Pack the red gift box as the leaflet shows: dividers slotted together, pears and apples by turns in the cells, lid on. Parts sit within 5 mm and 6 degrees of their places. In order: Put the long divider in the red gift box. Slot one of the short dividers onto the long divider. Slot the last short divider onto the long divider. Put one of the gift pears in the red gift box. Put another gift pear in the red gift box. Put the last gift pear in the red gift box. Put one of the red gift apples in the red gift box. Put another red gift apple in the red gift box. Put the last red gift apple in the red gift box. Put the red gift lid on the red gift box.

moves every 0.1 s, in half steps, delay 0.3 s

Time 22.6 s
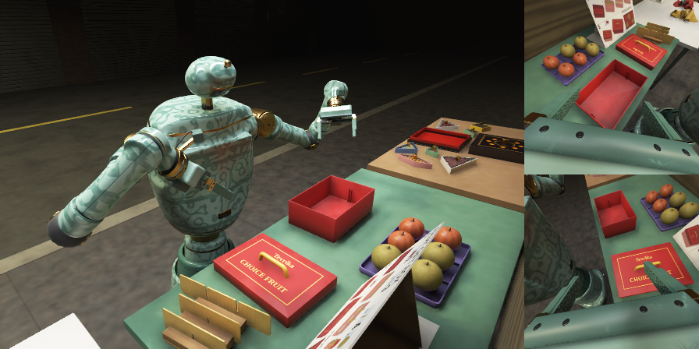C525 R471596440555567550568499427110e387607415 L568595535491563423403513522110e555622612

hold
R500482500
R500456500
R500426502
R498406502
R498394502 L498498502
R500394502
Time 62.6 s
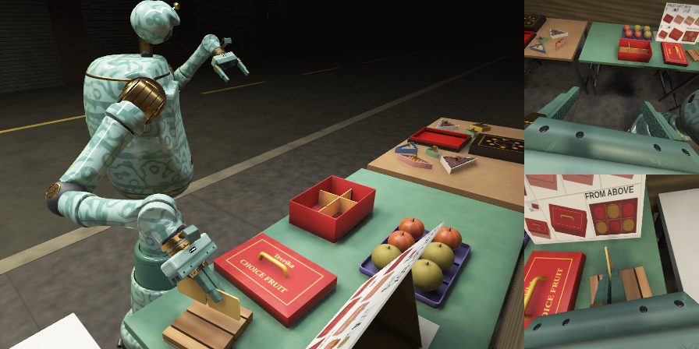C525 R477629382559572464448500415002e379597432 L474556643560563451429513431110e388571675

R566494586500504500500e558524487
R568500588500504500500e568526490
R568500590502504500500e576524490
R568500590502504500500e584524494
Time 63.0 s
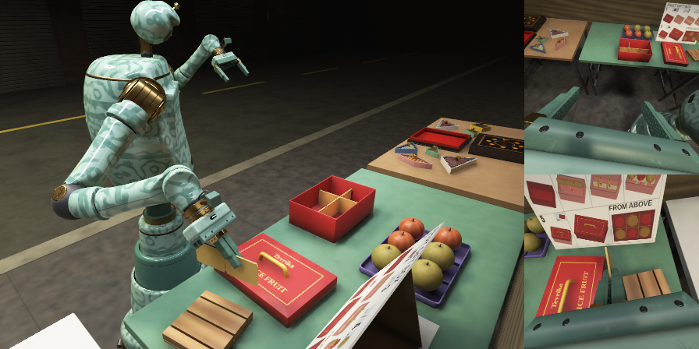C525 R488620396559572462446500416002e385597428 L474556643560563451429513431110e388571675

R566502588500504500500e590526500
R566502588500504500500e596528510
R566502588502506500500e599536530
R566502586502506500500e601544554
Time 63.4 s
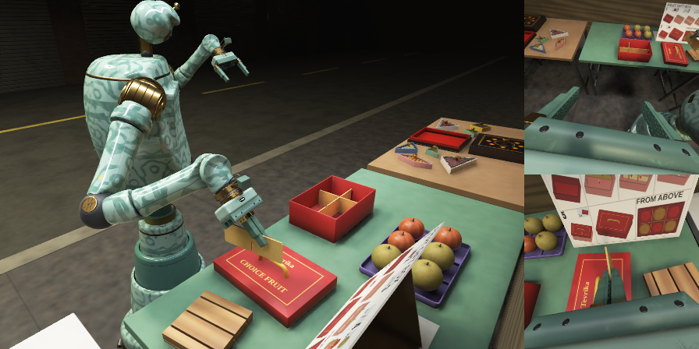C525 R502620415557572460443500418002e401602426 L474556643560563451429513431110e388570675

R566504588502504500500e596544566
R566502588500504500500e592534570
R566502588500504498500e588524574
R566502588500504498500
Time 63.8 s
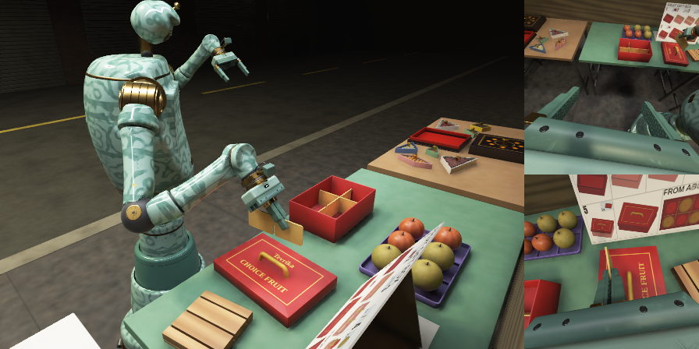C525 R517621434555572458439500421002e422610432 L475556643560563451429513431110e388570675

R566502588500504498500
R566502588500504500500
R566506588502504500500
R566506588502504498500
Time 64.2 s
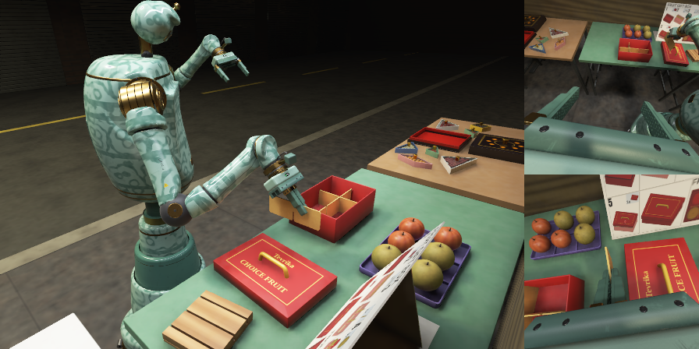C525 R531621452554571455437500423002e441616448 L475556643560563451429513431110e389571675

R566506588500504498500
R566506586500504500500
R560508579
R554508571502502498500
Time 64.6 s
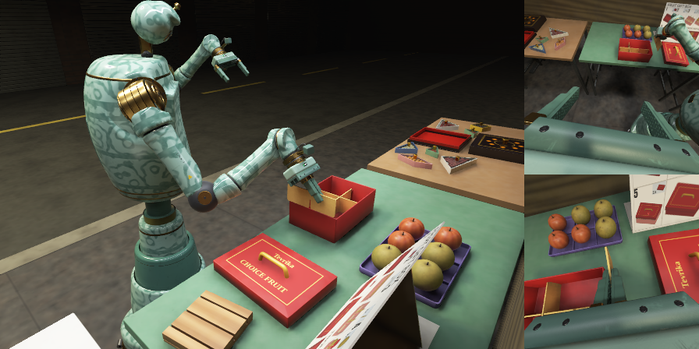C525 R545622471553571453434500425002e457614464 L475556643560563451429513431110e389571675

R543506557
R531504543
R515506522
hold
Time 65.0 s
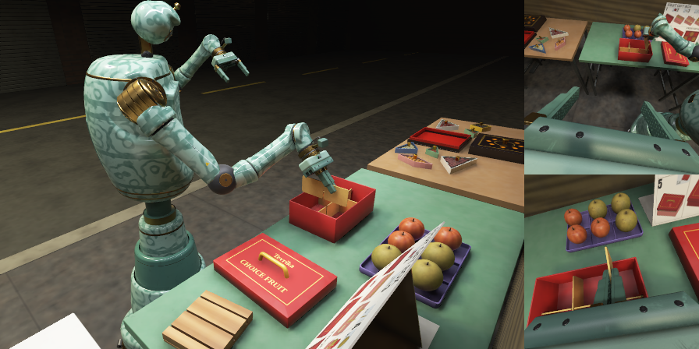C525 R558623488551571452432500427002e469607478 L475556643560563451429513431110e389571675

R500502498
hold
R500502498
R500516498502500502500
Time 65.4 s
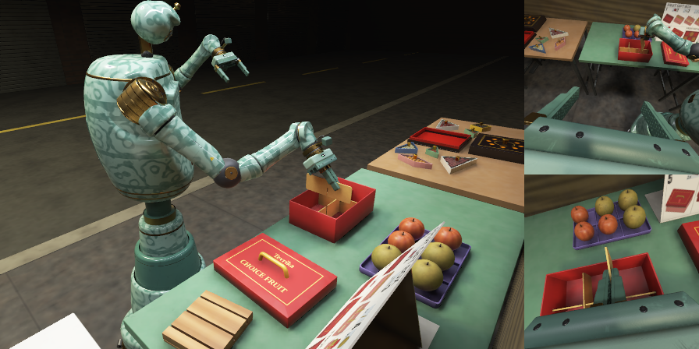C525 R561624492552571452432500427002e473604482 L475556643560563451429513431110e389571675

R500534498
R500546500
R498550500
R498552500
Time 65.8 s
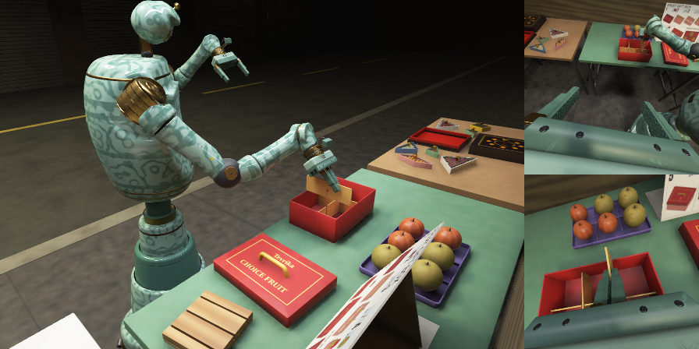C525 R561626492551572453432500427002e473604482 L475556643560563451429513431110e388571675

R498552500
R500552498
R500550500
R500544500
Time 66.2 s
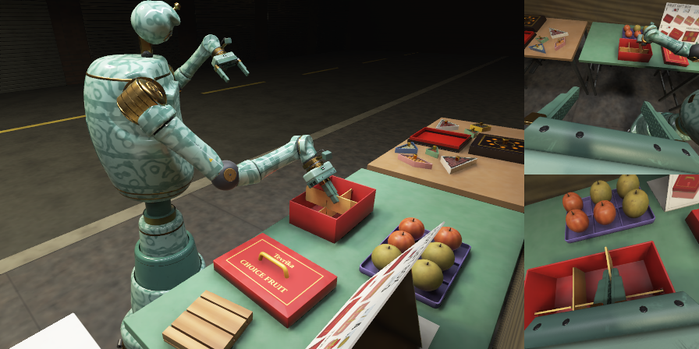C525 R561637492551572453432500427002e472605481 L475556643560563451429513431110e389571675

R498534500
R498520498
hold
hold
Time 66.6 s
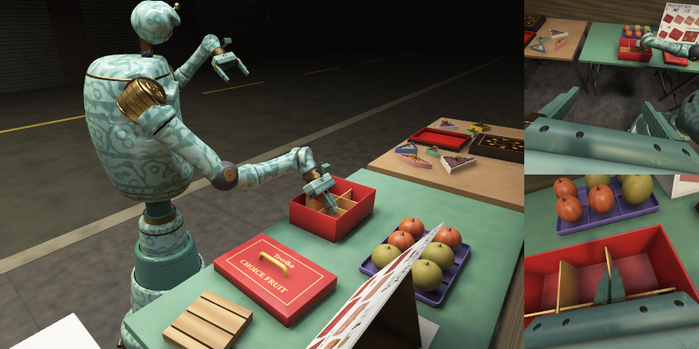C525 R561647492551572453432500427002e471606481 L475556643560563451429513431110e389571675

hold
R500500500502500500522
hold
hold
hold
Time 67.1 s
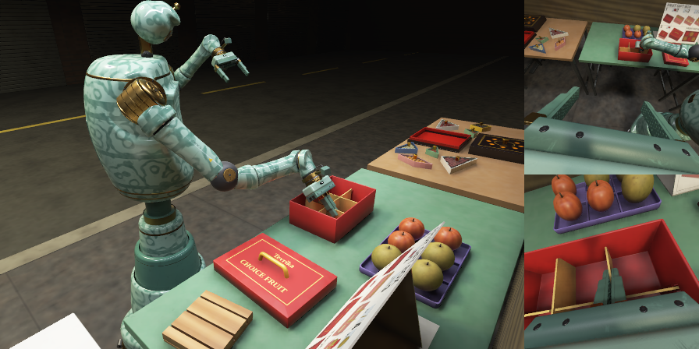C525 R561648492552572453432501426002e471606480 L475556643560563451429513431110e388571675

R498488500
R498466500
R500442500
R500424500
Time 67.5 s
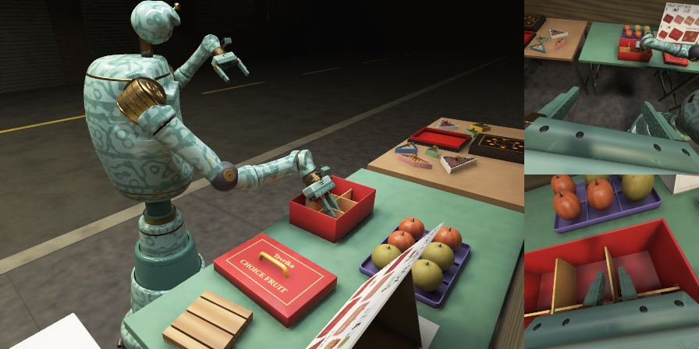C525 R561648492552572454432501426024e471606480 L475556643560563451429513431110e389571675

R500416500
R500412500
R500418500
R500430500
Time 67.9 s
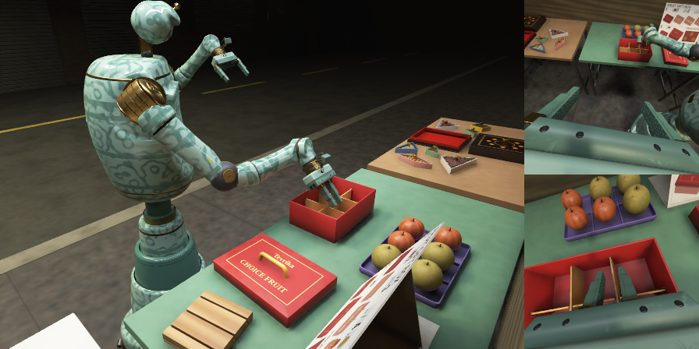C525 R561635492552572454432501426024e471606480 L475556643560563451429513431110e389571675

R500452498
R500476500
R500494500
hold
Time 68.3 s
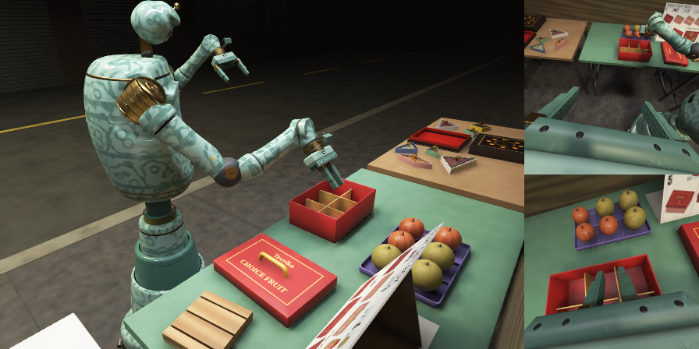C525 R561620492552572454432501426024e473603482 L475556643560563451429513431110e389571675

hold
B501499501
B503497503
B507494506
B512490509
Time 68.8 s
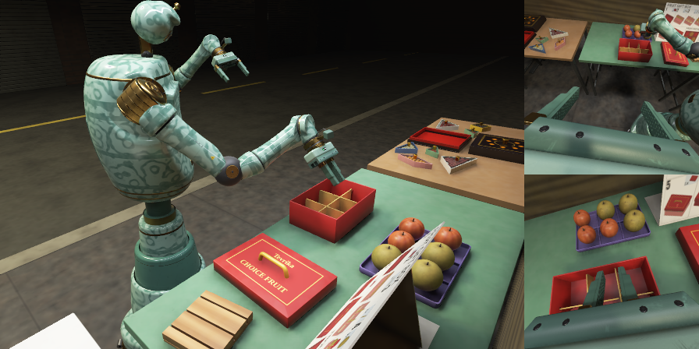C525 R562618492552572454432501426024e474603483 L475556643560563451429513431110e389571675

B516487513
B519484515
B522481518
B525479520
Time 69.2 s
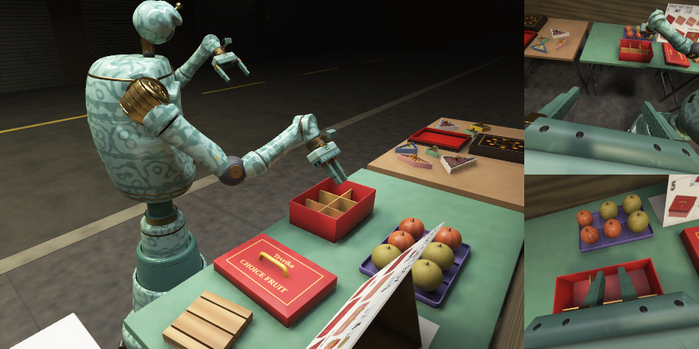C525 R565618492552572454433501425024e478603482 L476556643561563452430513430110e390571673

B528477522
B529475523
B530474524
B531474524
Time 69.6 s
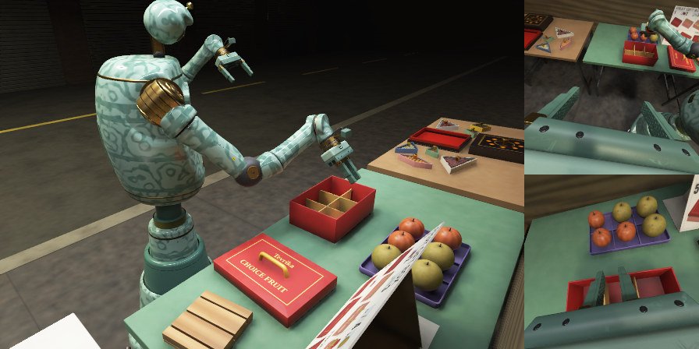C525 R578618495555572457437501422024e491603481 L481556640563563455434513426110e393571667

B532474525
B531475524
B530475524
B528476522
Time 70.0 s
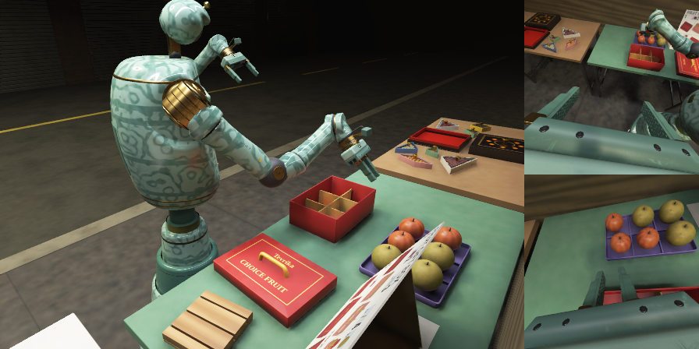C525 R595618499557572461443501418024e509603479 L488556637566563460439513422110e398571658

B526478521
B523481518
B520483516
B517486513
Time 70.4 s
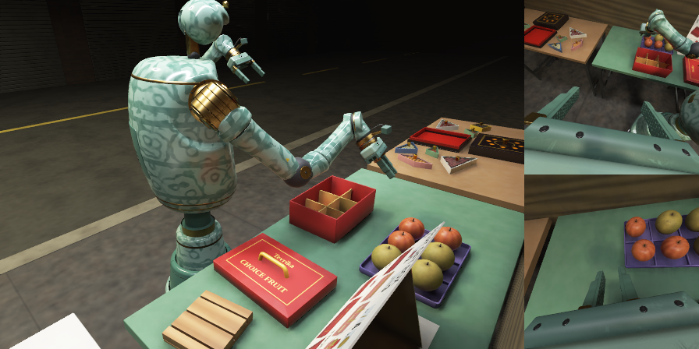C525 R612618505560572465449501414024e527603479 L495556636569563464445513418110e405571649

B513489510
B509492507
B505496504
hold
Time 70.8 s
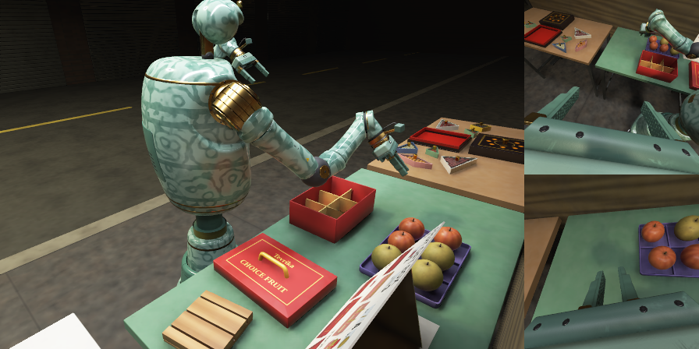C525 R623618510562572468453501412024e540603480 L501556634570563468449513415110e409571644

hold
hold
hold
hold
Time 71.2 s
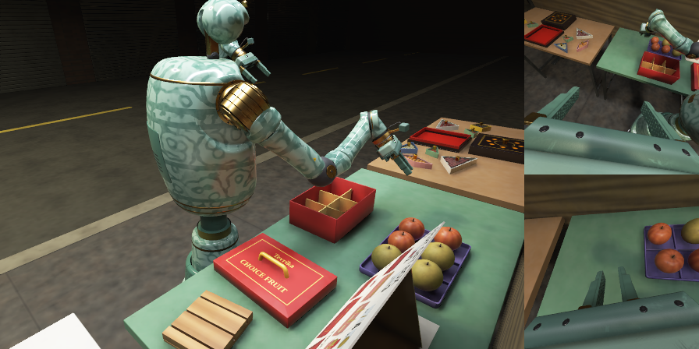C525 R626618511562572469454501411024e544603480 L502556634571563469450513414110e410571642

hold
hold
R503500472500500500540
R507502440500500500540
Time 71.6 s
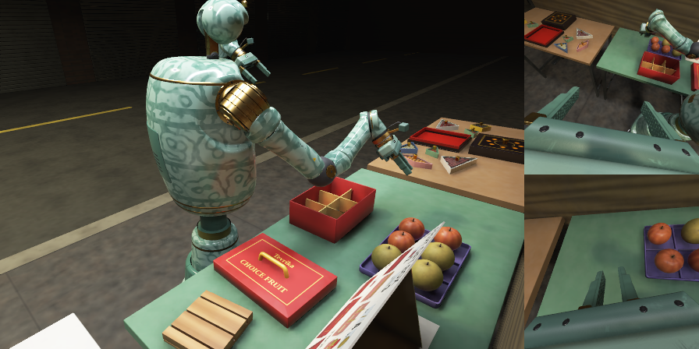C525 R626618511562572469454501411024e544603480 L502556634571563469450513414110e410571642

R510504412500500500540
R512504398500500500535
R513504392
R513506390
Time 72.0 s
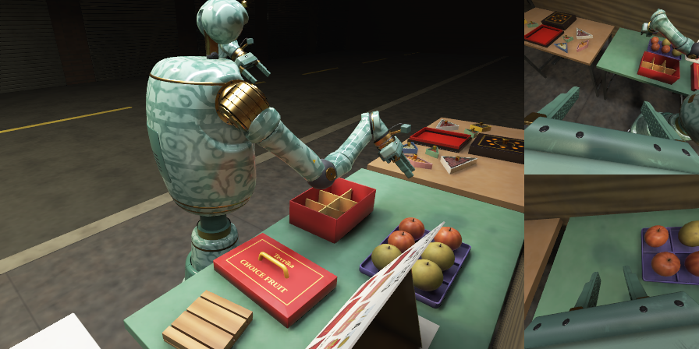C525 R627618506562572469454501411057e543604476 L502556635571563468450513414110e410571642

R511506388
R509506388500500502500
R499506394500494510500
R488508400500486518500
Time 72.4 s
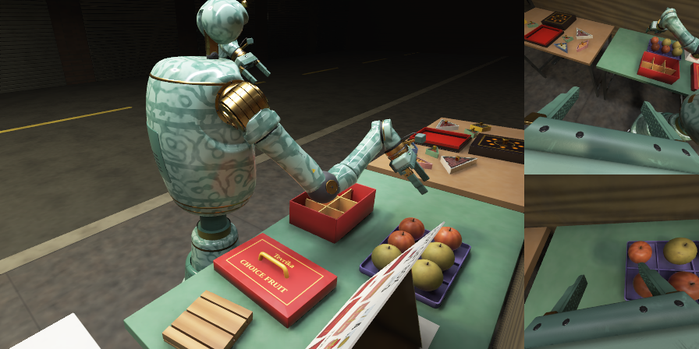C525 R629620484562572469454501411092e542607459 L502556634571563468450513414110e410571642

R474510407501482524500
R462512415501478530500
R444512429501478532500
R427512442499478532500
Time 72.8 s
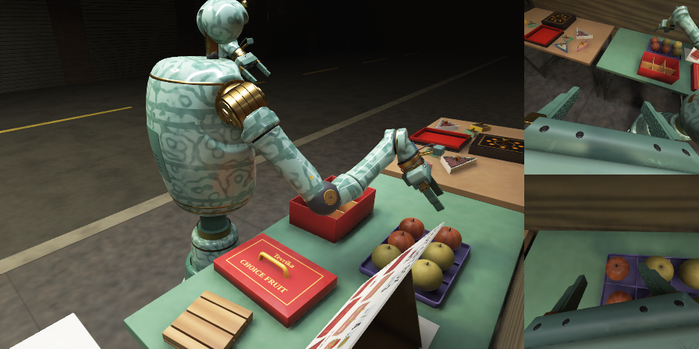C525 R629622461559576472459498409092e539606442 L502556634571563468450513414110e410571642

R413512458499478532500
R407514472501478532500
R405520478501478534500e459506467
R405524478499478534500
